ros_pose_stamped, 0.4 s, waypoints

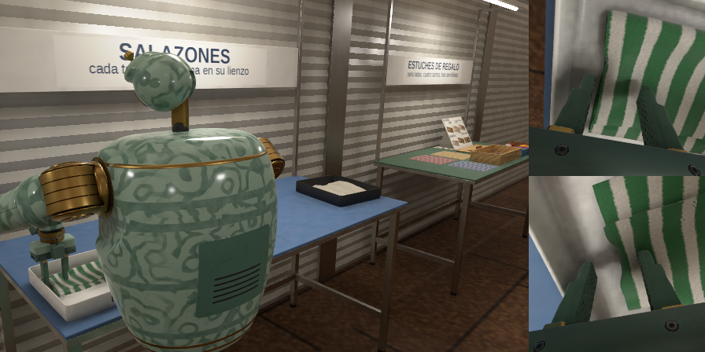R 483 -68 32, 0 0 -100, -4 100 0, 42. L 474 173 32, 0 0 -100, 5 -100 0, 42. Base. Camera -808 509 643, 72 -65 -24, -66 -75 2
right_pose: {position: {x: 0.4835, y: -0.0680, z: 0.0317}, orientation: {x: 0.020, y: -1.000, z: 0.002, w: 0.000}}
right_gripper: {position: 0.0421}
left_pose: {position: {x: 0.4740, y: 0.1732, z: 0.0316}, orientation: {x: -1.000, y: -0.027, z: -0.002, w: 0.001}}
left_gripper: {position: 0.0421}
base: {forward: 0.0000, left: 0.0000, turn_left: 0.000}

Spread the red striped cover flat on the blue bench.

right_pose: {position: {x: 0.5130, y: -0.0413, z: 0.1391}, orientation: {x: 0.021, y: -1.000, z: 0.002, w: 0.000}}
left_pose: {position: {x: 0.4453, y: 0.1427, z: 0.1378}, orientation: {x: -1.000, y: -0.027, z: -0.002, w: 0.001}}
